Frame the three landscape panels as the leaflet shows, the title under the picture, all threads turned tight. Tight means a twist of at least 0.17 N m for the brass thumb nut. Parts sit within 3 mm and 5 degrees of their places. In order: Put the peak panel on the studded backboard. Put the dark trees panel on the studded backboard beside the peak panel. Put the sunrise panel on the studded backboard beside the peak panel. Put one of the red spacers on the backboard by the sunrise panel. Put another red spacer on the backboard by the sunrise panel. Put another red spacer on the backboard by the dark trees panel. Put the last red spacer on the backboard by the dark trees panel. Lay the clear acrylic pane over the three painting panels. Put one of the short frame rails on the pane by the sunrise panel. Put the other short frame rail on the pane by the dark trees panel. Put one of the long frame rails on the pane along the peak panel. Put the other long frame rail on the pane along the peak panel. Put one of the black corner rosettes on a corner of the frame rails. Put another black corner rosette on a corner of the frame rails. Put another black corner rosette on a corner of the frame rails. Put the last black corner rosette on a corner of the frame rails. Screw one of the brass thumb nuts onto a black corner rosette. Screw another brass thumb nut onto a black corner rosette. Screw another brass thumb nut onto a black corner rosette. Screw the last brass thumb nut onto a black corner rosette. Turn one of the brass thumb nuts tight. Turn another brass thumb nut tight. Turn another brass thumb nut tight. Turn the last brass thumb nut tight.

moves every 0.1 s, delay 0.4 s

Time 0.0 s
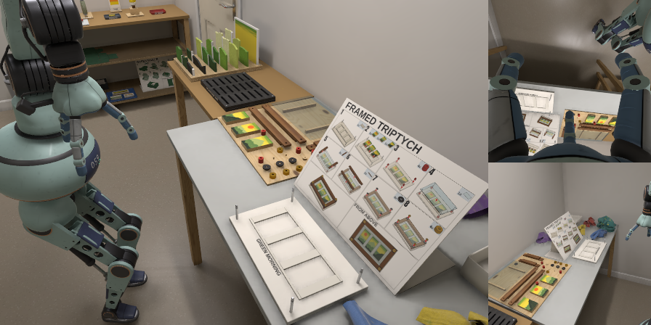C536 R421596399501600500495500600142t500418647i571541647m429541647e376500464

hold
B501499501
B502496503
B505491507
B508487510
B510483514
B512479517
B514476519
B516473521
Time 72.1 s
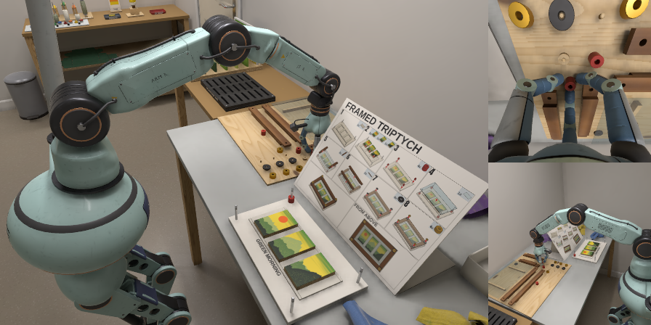C536 R559662489500600500513500599022t500481646i517510647m484510647e488560457

Rt500503498i495497497m506497497
Rt500506496i491494494m509495494
Rt500509496i488494494m511494493
Rm510494494
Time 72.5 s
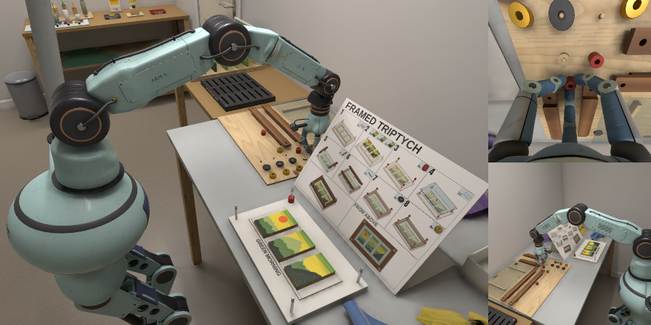C536 R559662489500600500513500599014t500486647i514508647m487507648e488560457

R498493499
R496481498t500507497m510495495
R489470493
R478466485
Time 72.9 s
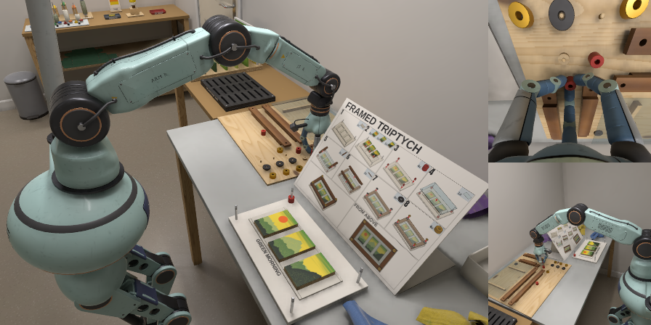C536 R559662489500600500513500599012t500487646i514507646m489506646e488560457

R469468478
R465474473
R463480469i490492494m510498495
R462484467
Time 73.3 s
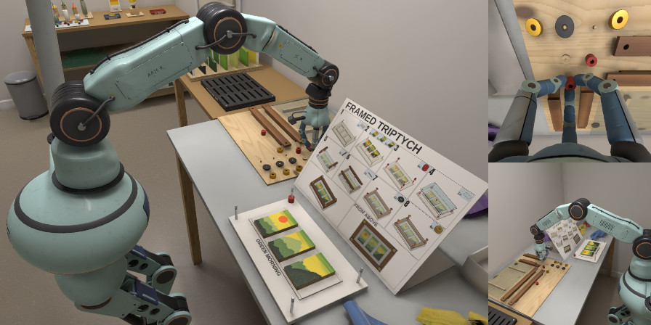C536 R555653487501600501513499599012t500487646i514508646m488506646e486553456

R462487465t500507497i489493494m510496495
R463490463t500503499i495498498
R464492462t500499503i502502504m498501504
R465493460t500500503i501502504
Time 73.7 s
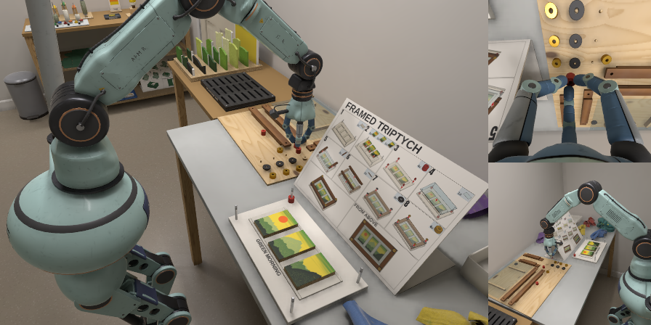C536 R539642475501600501513499599003t500491644i509505644m493504644e475531449

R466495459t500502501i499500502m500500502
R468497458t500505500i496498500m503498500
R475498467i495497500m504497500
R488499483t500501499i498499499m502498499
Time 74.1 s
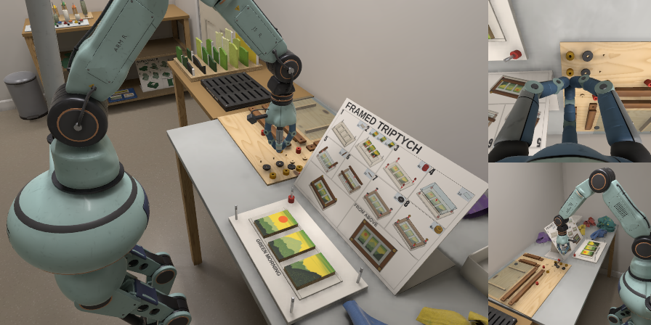C536 R523638458501600501513499599002t500491646i509504645m493504645e464517440

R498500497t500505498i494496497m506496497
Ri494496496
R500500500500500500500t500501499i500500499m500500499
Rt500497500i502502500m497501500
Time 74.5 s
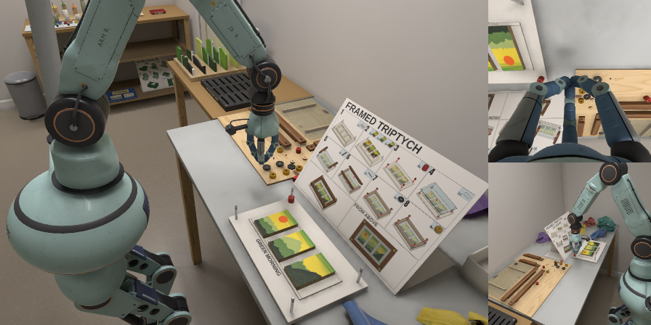C536 R511637443501600501513499599000t500493648i507504648m493504648e455509433

Rt500498499i503502500
Rt500492503m497501500
Rt500492503i503501500m497502500
Rt500492503i503501500
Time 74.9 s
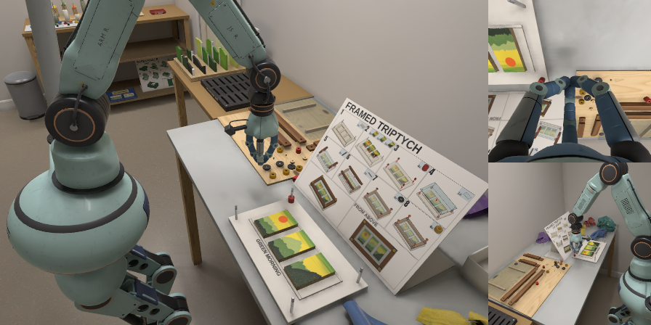C536 R511637443501600501513499599000t500492647i508504647m493504647e454509432

Rt500491503i503501500m498502500
Rt500491502i502502500m497502500
Rt500491502i502502500
Rt500491502i502502500m497501500
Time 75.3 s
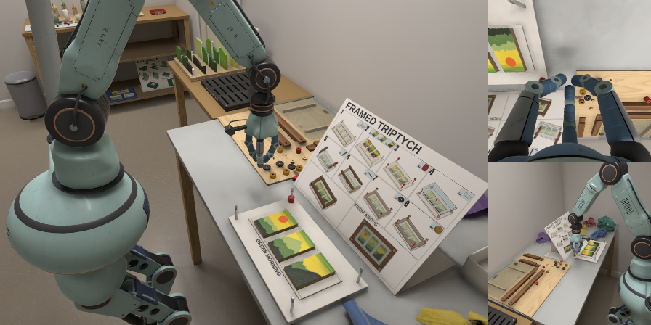C536 R511637443501600501513499599011t500484650i511506647m490506647e454509432

Rt500491502i503501500m497501500
Rt500491502i503501500m497501500
Rt500491501i503501500m498502500
Rt500491501i502502500m498502500
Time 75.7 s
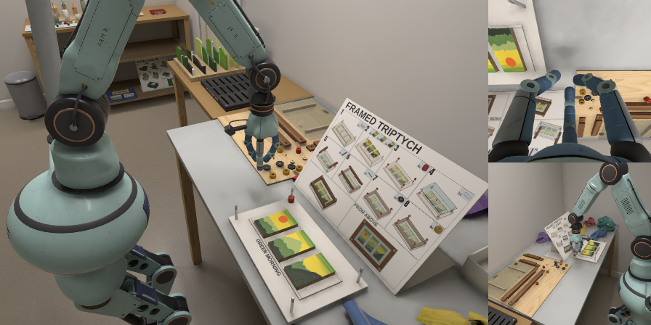C536 R511637443501600501513499599022t500473652i513508647m487508647e454509432

R508504504498497499500t500491500i502502499m498502499
R518510509496493498500t500491500i502502499m497501499
R525516513493489497500t500491500i503501500
R530518515491485495500t500491499i504502500m497502500
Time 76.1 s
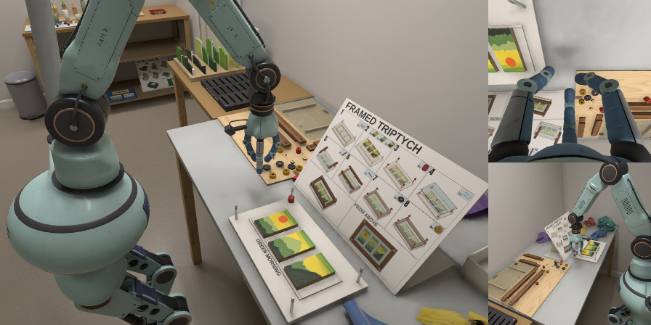C536 R511637443501600501513499599034t500462655i516509647m484509647e454509432

R531517517490483494500t500491499i504502500m496502500
R531516518490483494500t500491499i504502500m496502500
R528516518490484494500t500491499
R525517518491485494500t500491498
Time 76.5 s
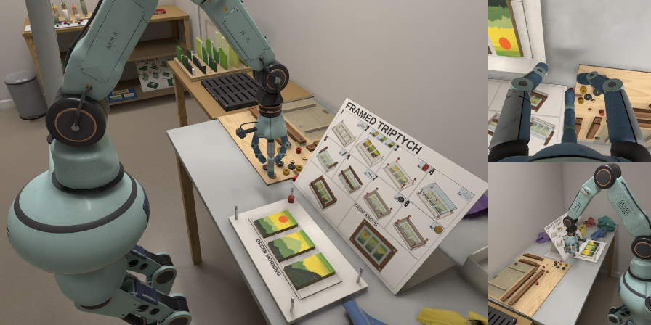C536 R519642446504600493500507600046t500451655i519511646m481510646e460513436

R517515514494489495500t500491498
R509514508496493497500t500491498
R503510503t500491497
R500505500t500491497
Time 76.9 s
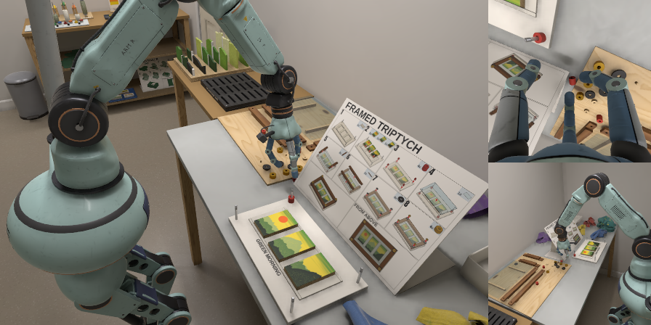C536 R533649454516597480477523595060t500439653i523513646m478513646e469522444

Rt500491497
Rt500492497
R500500500t500494498
Rt500495498
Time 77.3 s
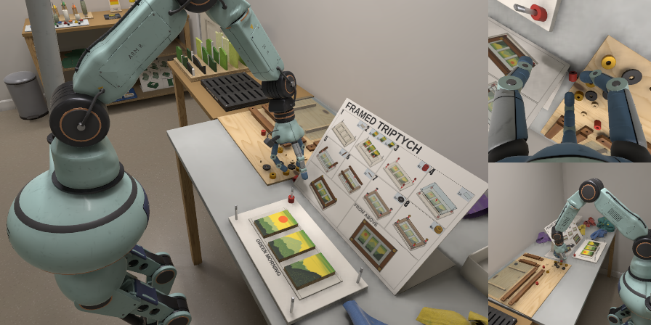C536 R536654457521595477469529591068t500428650i523513646m477513646e473528449

hold
R501502500498499500500t500497499
R503506500496498500500
R505508499495498500500t500498499
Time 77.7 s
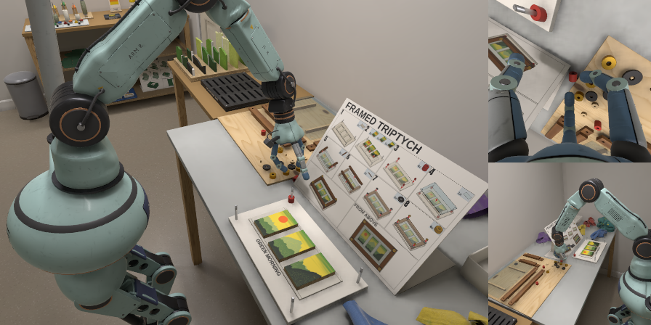C536 R536654457521595477469529591074t500418647i523513646m477513646e473528449

R506508499495498500500t500497499
R505508499495497500500t500498499
R504508499496498500500t500498499
R503508499497499500500
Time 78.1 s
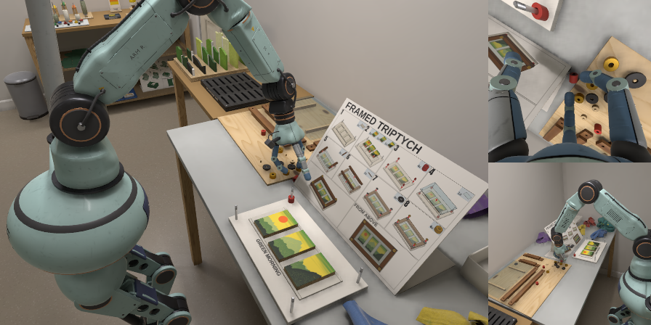C536 R537656457521594474468532589076t500415646i523513646m477513646e474530450

R502509499
R501509499
R501508498
R500506499
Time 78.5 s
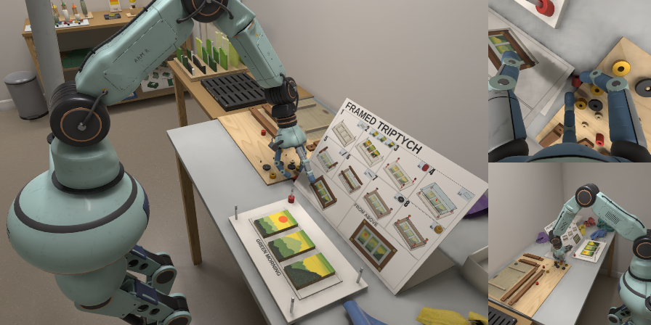C536 R539659456522592468465538586078t500412645i523513646m477513646e476534452

hold
R500500500i500501501
Ri499502501
hold
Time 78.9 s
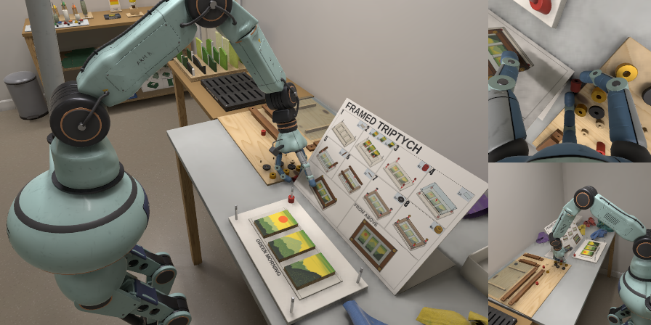C536 R540663455522592468465538585079t500411644i523513646m477513646e478537453

Ri499502501
Ri499502500m503499500
Ri497499501m503499501
hold
Rm502498500
Rm502498500
Ri499500500m502498500
Ri499500500m503499500
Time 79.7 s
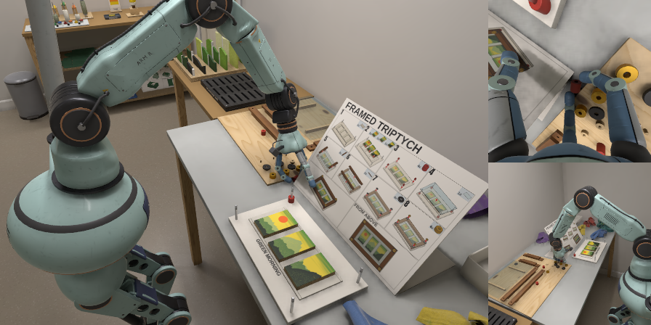C536 R540663455522592468465538585077t500411644i522513647m479512646e478537453

Ri498500500
Rm503499500
hold
Ri498500500m503498500
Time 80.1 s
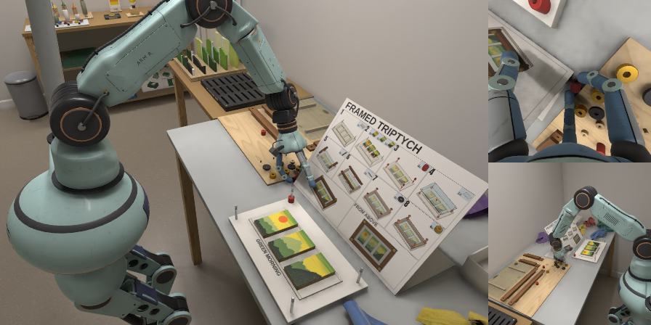C536 R540663455522592468465538585073t500411644i520511648m481510647e478537453

hold
Rm503499500
Rm503499500
Rm503500500
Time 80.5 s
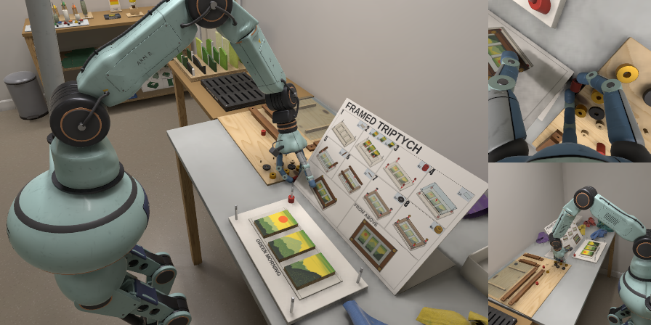C536 R540663455522592468465538585070t500411644i518511648m484509647e478537453

Rm504500500
hold
Rm505501499
R500497501m506500498
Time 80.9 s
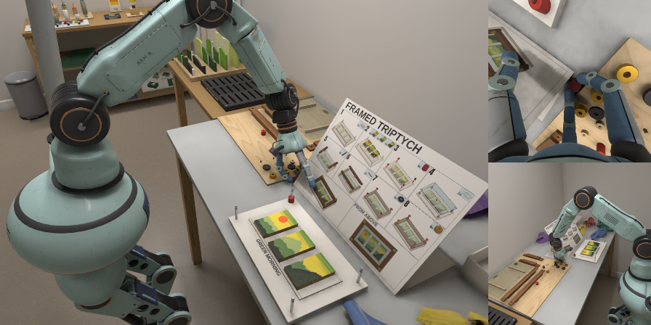C536 R540663455522592468465538585069t500411644i518511648m485508648e478537453

R499492502m507499497
R498489502m507498497
R496488503m506498497
R493486507501501501500m506498497
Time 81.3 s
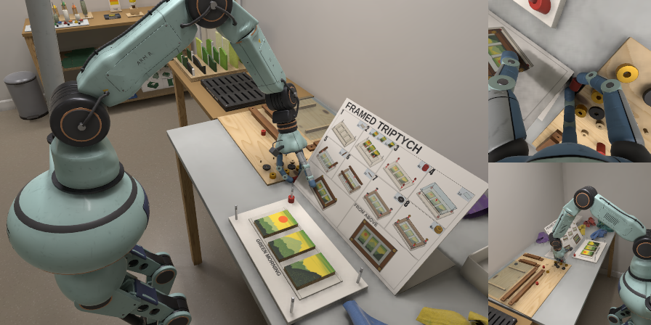C536 R540663455522592468465538585068t500411644i518511648m486508648e478537453

R490484512501503501500m505498498
R485484520502512501500i496498499m504499499
R481485528503521502500
R479488534504526502500
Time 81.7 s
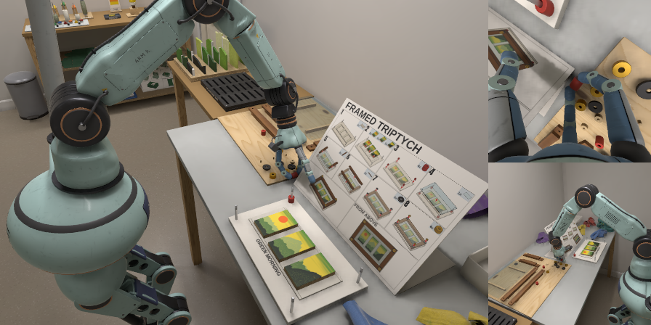C536 R539659456522592468465538585067t500411644i520512649m490506647e476534453

R477491537505529503500
R476495538506529503500
R476498537506529503500
R476501538506530503500
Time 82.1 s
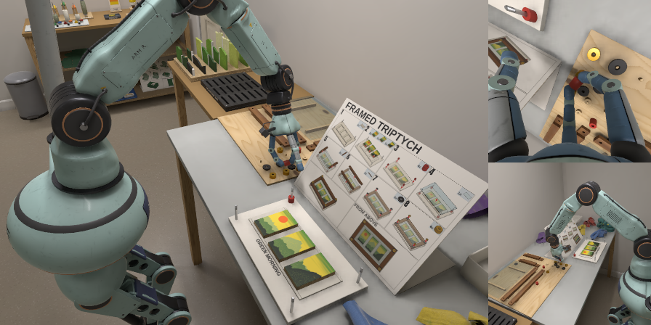C536 R533652465515593468480535591066t500411644i521512649m491504646e472531455

R476504537506529503500
R477509535505528503500
R480513531505526502500
R486516522504519502500
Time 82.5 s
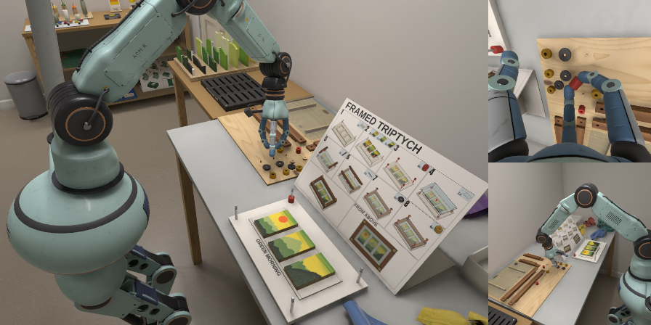C536 R522649481498596472520527594066t500411644i521512649m491504646e470532461

R492516512503511501500
R497512505
R500505501
hold
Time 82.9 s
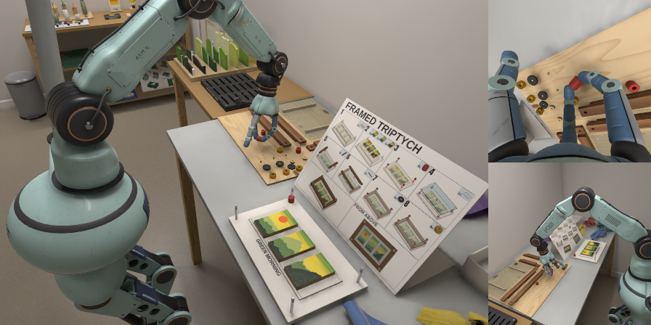C536 R511652497485597483556522580066t500411644i521512649m491504646e469536466

hold
hold
R501504499504500504500
R502508497508501507500
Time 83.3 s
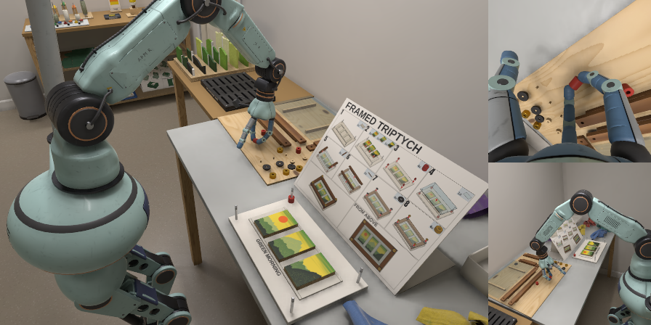C536 R509657501483598487564521574066t500411644i521512649m491504646e471538467

R504510496510501508500
R504508497509500507500
R502505499505500504500
hold
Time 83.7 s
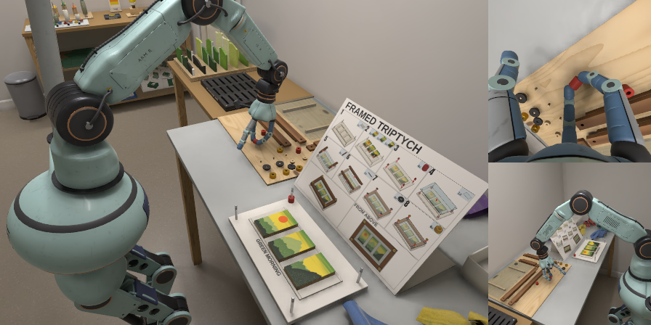C536 R509658500479597491563520575066t500411644i521512649m491504646e471539467

hold
hold
Rt500499499i502501500m497501500
Rt500508503i504502500
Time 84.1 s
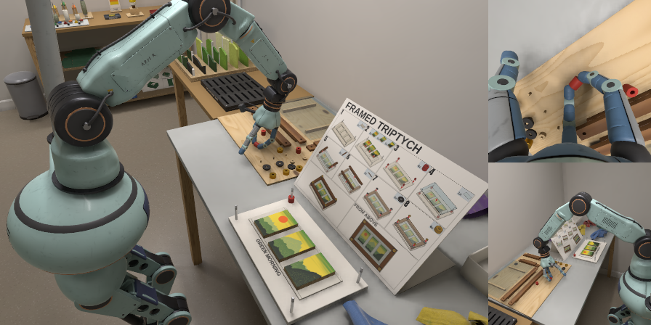C536 R510661500471596501562518577066t500411644i521512649m491504646e476542463

Rt500510504m498502500
Rt500510504i502501500m498502500
Rt500510504i501500499m498502500
Rt500510503i502501499m498502500
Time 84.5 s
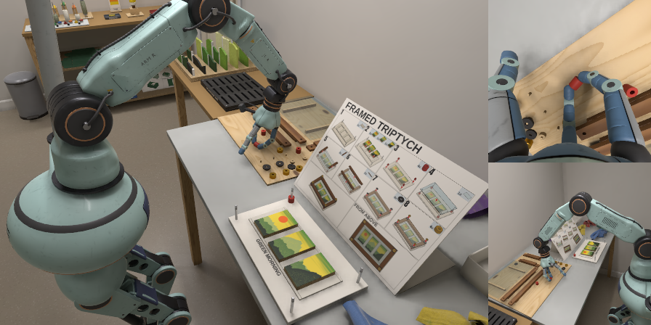C536 R510661500472596501562518577068t500411644i521513649m489505646e476542463

Rt500511503m498502500
Rt500511502i501500499m498502499
Rt500511502m498502500
Rt500511502m498502500
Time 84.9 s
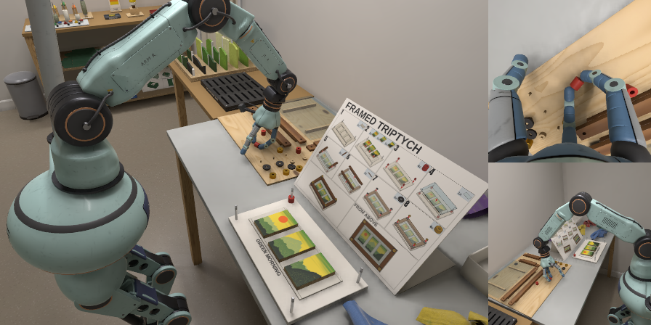C536 R510661500472596501562518577062t500425650i524514649m487507646e476542463

Rt500511501i499500499m497502500
Rt500511501m497502500
R500499500t500511500m496502500
R500492500t500510500m496502501
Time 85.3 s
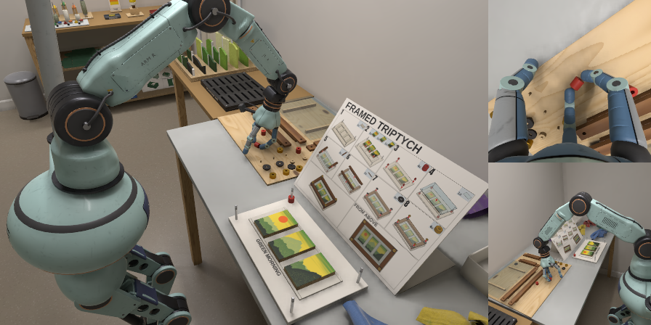C536 R510661500472596501562518577056t500439652i525514647m485509646e476542463

R500485500501497500500m496502501
R501488501503483498500t500505499m496502501
R502494502504469495500t500504499
R502497503505462493500t500504499
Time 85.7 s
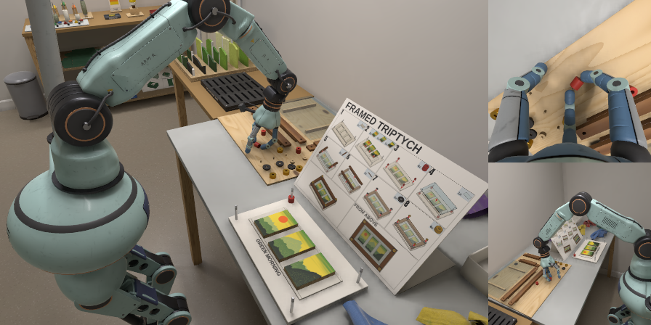C536 R510661500472596501562518577049t500453653i524514647m481511646e476542463

R502497504506460493500t500504499
R502498502506459494500t500504499
R501499501505460494500t500503499
R500500501506460493500t500503499
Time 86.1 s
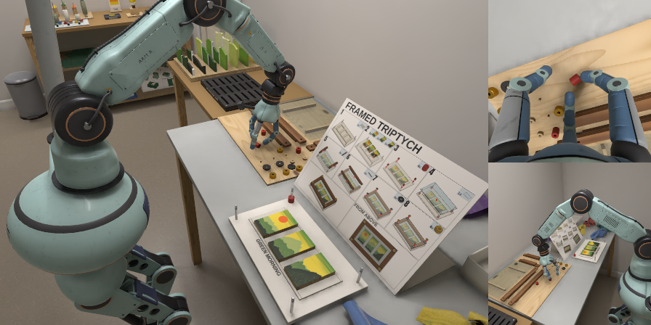C536 R511656500477597497535511593047t500460652i524514647m477513647e474539463

R499500500506461493500t500503499
R499500499505465494500t500503499
R499501500504471495500t500503498
R500501500502482497500
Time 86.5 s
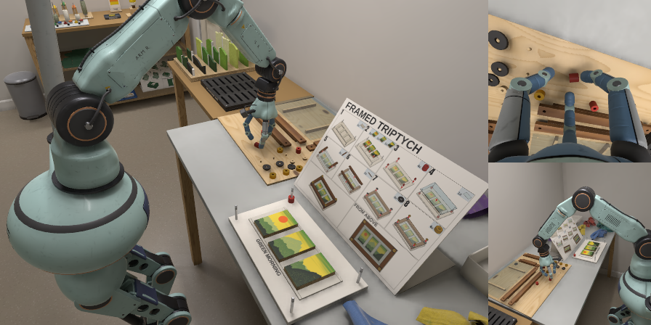C536 R512656501489599495475502597044t500465651i524514647m477513647e470535464

R500500500501493499500t500503498
Rt500504498
Rt500504498
hold
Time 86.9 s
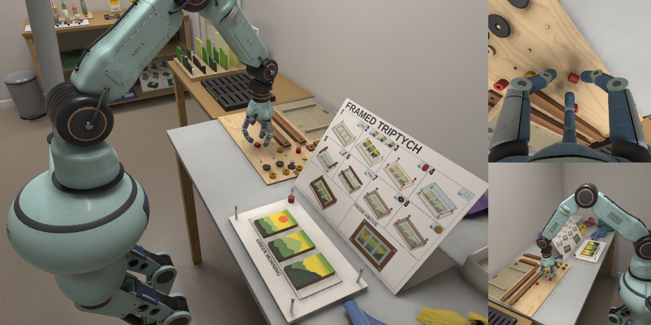C536 R512656501499600500433500574042t500469649i524514647m477513647e467531463

hold
R500505500
R500510500
R500511500
R500509500
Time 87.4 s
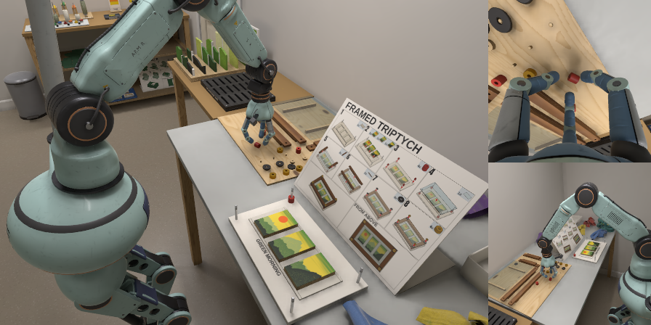C536 R512656501500600500431499572038t500473647i524514647m477513647e467530463

R500508500500500499500
R500507500
R500504500
hold
